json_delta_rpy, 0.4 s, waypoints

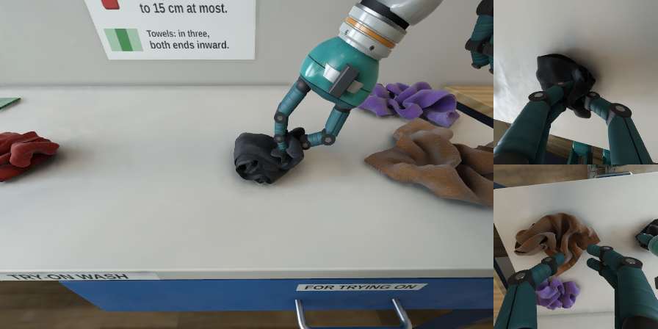R 433 -297 1001, 0 0 -100, 3 100 0, 32, tips 0 -25 145, 12 24 147, -12 24 146. L 460 -69 872, 11 38 -92, -25 -88 -40, 0, tips 0 10 145, 12 -3 147, -12 -4 146. Base. Head 0 40. Camera 193 0 1048, 77 0 -64, 0 -100 0

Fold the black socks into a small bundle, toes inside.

{"right": {"position": {"x": 0.0, "y": -5.3, "z": 0.4}, "thumb": {"thumb_x": 0.0, "thumb_y": -0.4, "thumb_z": -0.1}, "index": {"index_x": 0.0, "index_y": 0.5, "index_z": 0.2}, "middle": {"middle_x": 0.0, "middle_y": -0.1, "middle_z": -0.1}}, "left": {"position": {"x": -0.2, "y": -1.9, "z": -5.3}, "rotation": {"roll": 0.6, "pitch": -0.4, "yaw": -0.4}, "thumb": {"thumb_x": 0.0, "thumb_y": -22.7, "thumb_z": -12.8}, "index": {"index_x": 0.0, "index_y": 18.4, "index_z": -10.0}, "middle": {"middle_x": 0.0, "middle_y": 17.9, "middle_z": -9.7}}}
